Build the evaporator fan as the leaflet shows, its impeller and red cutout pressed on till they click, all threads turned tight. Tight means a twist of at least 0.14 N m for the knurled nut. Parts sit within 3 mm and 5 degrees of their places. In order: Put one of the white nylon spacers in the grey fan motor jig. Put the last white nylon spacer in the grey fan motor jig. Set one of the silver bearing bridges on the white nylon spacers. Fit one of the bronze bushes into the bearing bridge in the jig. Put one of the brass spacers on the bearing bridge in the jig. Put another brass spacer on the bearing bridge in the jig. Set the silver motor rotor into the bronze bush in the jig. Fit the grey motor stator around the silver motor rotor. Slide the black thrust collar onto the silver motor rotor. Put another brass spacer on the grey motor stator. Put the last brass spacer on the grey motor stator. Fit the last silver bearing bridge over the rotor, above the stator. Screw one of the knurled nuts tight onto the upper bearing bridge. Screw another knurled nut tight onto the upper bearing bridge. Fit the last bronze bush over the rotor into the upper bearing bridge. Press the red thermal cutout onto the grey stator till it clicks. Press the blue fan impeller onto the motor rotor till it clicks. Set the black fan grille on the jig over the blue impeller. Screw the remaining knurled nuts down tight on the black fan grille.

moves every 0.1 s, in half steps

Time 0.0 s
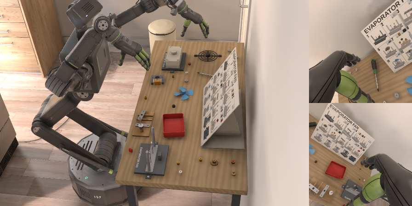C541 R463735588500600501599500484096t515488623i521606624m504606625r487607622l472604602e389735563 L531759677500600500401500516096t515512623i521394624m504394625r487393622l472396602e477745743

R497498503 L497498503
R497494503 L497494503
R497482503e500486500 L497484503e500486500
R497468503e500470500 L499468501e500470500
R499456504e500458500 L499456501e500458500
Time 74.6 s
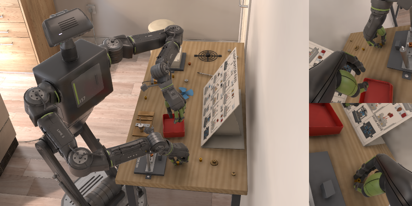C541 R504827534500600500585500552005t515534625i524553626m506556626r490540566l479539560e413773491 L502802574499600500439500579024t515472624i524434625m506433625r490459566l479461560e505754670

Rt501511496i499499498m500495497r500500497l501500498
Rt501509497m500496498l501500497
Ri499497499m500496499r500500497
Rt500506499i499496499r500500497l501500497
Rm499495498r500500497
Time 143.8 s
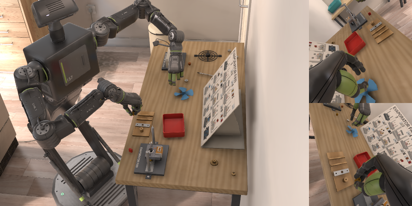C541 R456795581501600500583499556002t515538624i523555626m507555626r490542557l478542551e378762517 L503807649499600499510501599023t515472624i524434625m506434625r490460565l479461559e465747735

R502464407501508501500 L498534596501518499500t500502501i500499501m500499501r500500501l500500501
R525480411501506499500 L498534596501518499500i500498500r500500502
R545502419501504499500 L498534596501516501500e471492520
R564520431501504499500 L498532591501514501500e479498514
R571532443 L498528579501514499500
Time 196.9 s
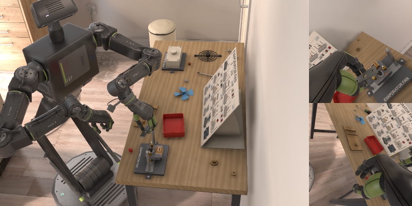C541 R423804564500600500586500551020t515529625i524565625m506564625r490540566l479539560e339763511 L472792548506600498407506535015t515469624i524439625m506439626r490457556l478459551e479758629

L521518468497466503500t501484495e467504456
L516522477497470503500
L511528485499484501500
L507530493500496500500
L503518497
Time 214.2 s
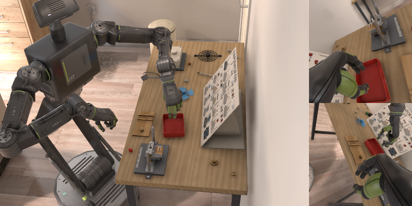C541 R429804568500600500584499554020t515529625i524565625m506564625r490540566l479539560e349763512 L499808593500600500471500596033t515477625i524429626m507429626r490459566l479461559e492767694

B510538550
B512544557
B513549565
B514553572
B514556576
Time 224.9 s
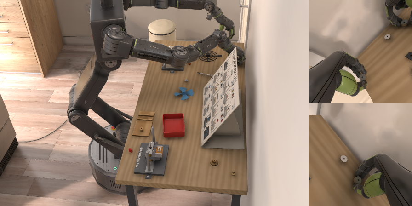C541 R591828710500600500598500520018t515531625i524565625m506564625r490540566l479539560e510773652 L585820763499600499407500536011t514468624i524442626m506441626r490457556l478458551e491770797

Rt500506499i500495500m500495500 Lt503490497
Rt500503499i500494500m500495500
Rt501505498i499498499m500499499
Rt501510497i499497498m500497498r500500499l500500499
Rt501514496i499496498m500496498r500500497l500500497
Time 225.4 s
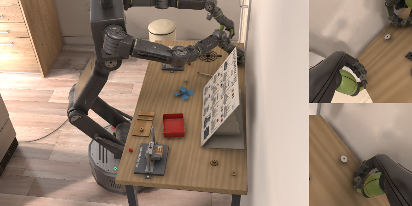C541 R591828710500600500598500520012t515534625i524562625m506561625r490540566l479539559e510773652 L585820763499600499407500536011t515468624i524442626m506442626r490457556l478458551e491770797

Rt501512497
Rr500500497l501500497
Rt501510497i498494498m499495497r500500497l501501498 Lt501493499i498505498m500503499
Rl501501498 Lr500500501
Rm500495498r500500497l500500498
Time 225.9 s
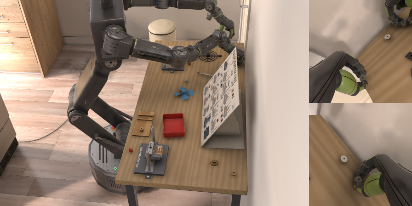C541 R591828710500600500598500520011t515535624i524562625m506561625r490540561l479540555e510773652 L585820763499600499407500536012t514469625i523442625m506442626r490457556l478458551e491770797

Lm500502499l501500501
Rr500501497l500500498
R497496497
R496496496
Rt500510497r499501498l500501498
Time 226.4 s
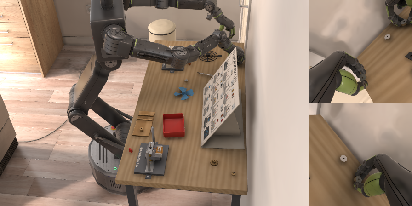C541 R590828710500600500598500520011t515535625i524562625m506561625r491541558l479540553e510773652 L585820763499600499407500536012t514468625i523441625m506442626r490457557l479458552e491770797

hold
hold
R497474497r500502499
R494448497
R483430498e509468481
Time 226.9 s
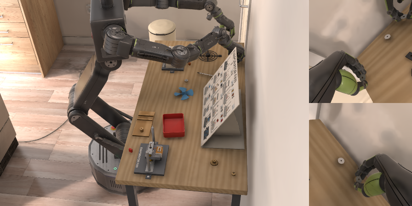C541 R590821710500600500598500520011t515535624i524562625m506561625r490543556l478541551e510771650 L586820763499600499407500536012t514468625i523441625m506442626r490457557l479458552e491770797

R469424496 L494496495
R454418493 L486490479
R442416493 L477482463e499492507
R430418490 L467472445
R420430489 L459466435
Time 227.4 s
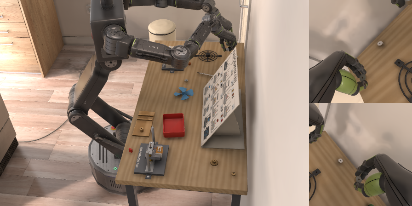C541 R578802708501600500598499520011t515535624i524562625m506561625r490543556l478541551e511764638 L581817756499600500407500536012t514468625i523441625m506442626r490457557l479458552e490769799

R415456489 L459466432t501491498
R416482491e491496462 L463470439t501490497
R432498492 L473476453t501489497i499506498m500504498r500500499l500500499
R453502495 L480484468
R476504497 L489490482i499507498
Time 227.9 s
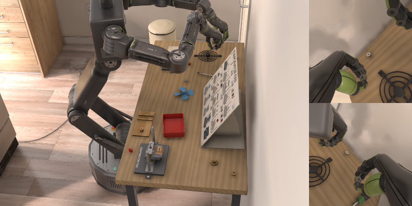C541 R559797706501600500598499520011t515535624i524562625m506561625r490543556l478541551e509763629 L573810742499600500407500536011t514468625i523441626m506442625r490457556l478458551e490768799

hold
hold
hold
R496498502
hold
R497498500 B499499500
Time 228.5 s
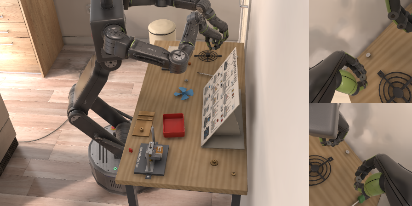C541 R558797706500600500598500520011t515535624i524562625m506561625r490543556l478541551e509763629 L573810741499600500407499536011t514468625i524441626m506442625r490457556l478458551e491768799

L497498500 B497496501
B494491502
B491486503
B488481504
B485476505
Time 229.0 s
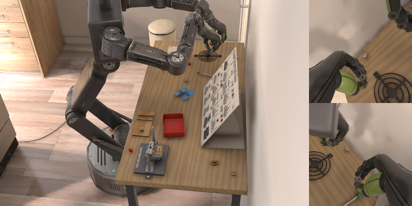C541 R555797702500600500598500521011t515535624i524562625m506561625r490543556l478541551e506763623 L569810737499600499406499535011t514468625i524441626m506442625r490457556l478458551e487768793

B481471506
B479467507
B476464508
B474460509
B472457509
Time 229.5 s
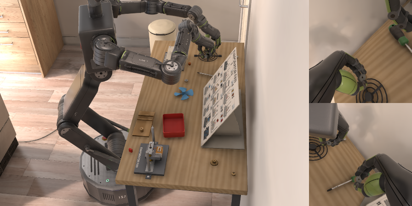C541 R545797686500600500597500523011t515535624i524562625m506561625r490543556l478541551e499763607 L559810721499600499406499533011t514468625i524441626m506442625r490457556l478458551e474768776

B469453510
B467449511
B466447512
B464444512
B463442512
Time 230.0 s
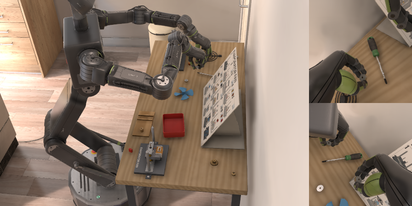C541 R532797661500600500596500527011t515535624i524562625m506561625r490543556l478541551e488763580 L543810698499600500404499529011t514468625i524441626m506442625r490457556l478458551e457768748

B462440513
B461440513
B460439513
B460438513
Rt500509497m499494497l500501500 B460437514
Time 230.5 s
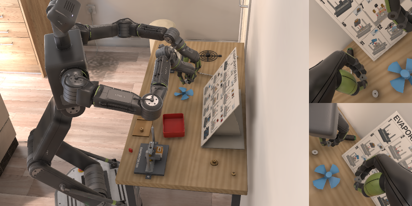C541 R516797632500600500595500532011t515535624i524562625m506561625r490543556l478541551e477763549 L526810668499600499403499524011t514468625i524441626m506442625r490457556l478458551e438768715

B460437514
B460438513
Rt500510497i500495499m500495498 B461439513
B462441513
B463442513
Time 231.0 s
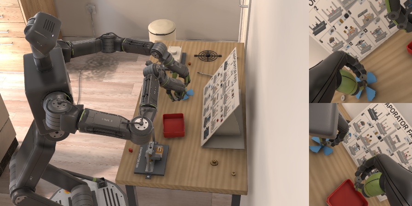C541 R503797601500600500593500537011t514535624i524561625m506560624r490543556l478542551e468763516 L511810638499600500402499519011t514468625i524441626m506442625r490457556l478458551e420768680

B464444512
B465446512
B467449511
B469452510
B471456509
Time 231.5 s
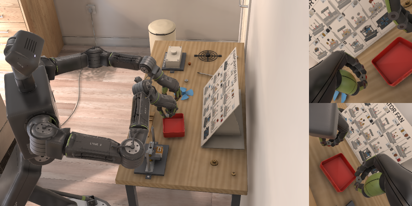C541 R492797574500600500591500541011t514535624i524561625m506561625r490543556l478542551e461763488 L499810611499600500401499515011t514468625i524441626m506442625r490457556l478458551e406768650

B473459509
B476463508
B479467507
B482472506
B484476506
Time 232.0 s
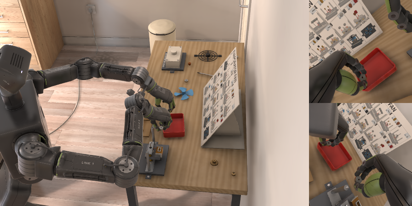C541 R486797555500600500590500543011t514535624i524561625m506561625r490543556l478542551e457763469 L491810593499600500401499512011t514468625i524441626m506442625r490457556l478458551e398768629

B487481505
B491486503
B494490502
hold
hold
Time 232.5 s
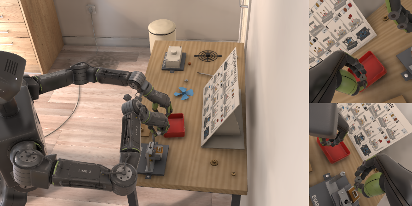C541 R484797549500600500590500545011t514535624i524561625m506561625r490543556l478542551e456763462 L489810587499600500401499511011t514468625i524441626m506442625r490457556l478458551e395768621

hold
hold
hold
hold
Rt502510497
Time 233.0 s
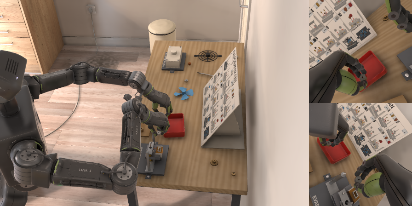C541 R484797550500600500590500544011t514535624i524561625m506561625r490543556l478542551e456763462 L489810587499600499401499511011t514468625i524441626m506442625r490457556l478458551e395768621

hold
hold
R504484484
R509468467
R515452451
